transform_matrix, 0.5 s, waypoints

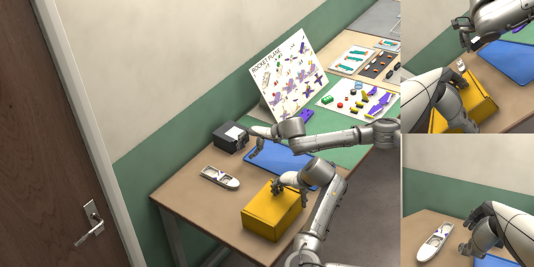R 899 -252 915, 43 33 -84, 90 -27 35, 40, tips 14 22 134, 25 78 135, 6 79 135, -11 78 132. L 649 -96 902, 5 -1 -100, -97 25 -5, 91, tips 10 3 134, 25 -103 136, 6 -106 135, -11 -106 131. Base. Camera 180 1066 2218, 45 -65 -62, -87 -47 -15
right matrix: 0.108 0.895 0.432 0.899 0.904 -0.270 0.332 -0.252 0.414 0.355 -0.838 0.915; gripper: 0.040; thumb: 0.014 0.022 0.134; index: 0.025 0.078 0.135; middle: 0.006 0.079 0.135; ring: -0.011 0.078 0.132
left matrix: -0.254 -0.966 0.050 0.649 -0.967 0.253 -0.010 -0.096 -0.003 -0.051 -0.999 0.902; gripper: 0.091; thumb: 0.010 0.003 0.134; index: 0.025 -0.103 0.136; middle: 0.006 -0.106 0.135; ring: -0.011 -0.106 0.131
base: 0.000 0.000 0.000

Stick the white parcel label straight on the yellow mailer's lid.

right matrix: 0.205 0.771 0.603 0.912 0.967 -0.255 -0.002 -0.316 0.152 0.584 -0.797 0.910; gripper: 0.035; thumb: 0.014 0.025 0.134; index: 0.025 0.076 0.135; middle: 0.006 0.078 0.135
left matrix: -0.488 -0.872 0.038 0.684 -0.872 0.489 0.032 -0.038 -0.046 -0.018 -0.999 0.937; gripper: 0.090; thumb: 0.010 0.002 0.134; index: 0.025 -0.104 0.136; middle: 0.007 -0.104 0.135
